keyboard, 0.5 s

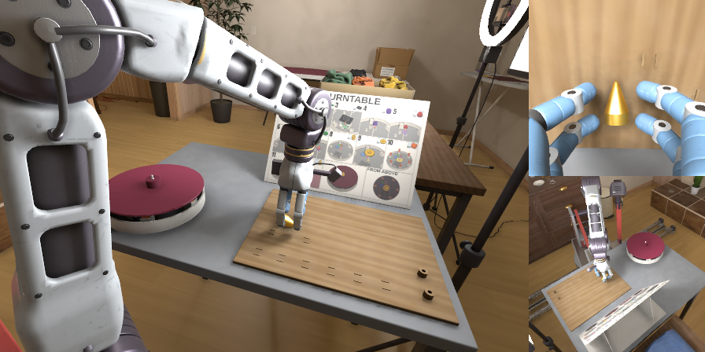R 80 368 492, 0 100 0, -25 0 -97, 38, tips 19 -27 146, 18 27 147, -18 27 146, -18 -27 146. Base. Camera 1168, 2 48 88, 100 -5 0

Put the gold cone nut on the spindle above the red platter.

> f10 x1 thumb 0 0 1 index 0 3 1 middle 0 3 1 ring 0 -3 1
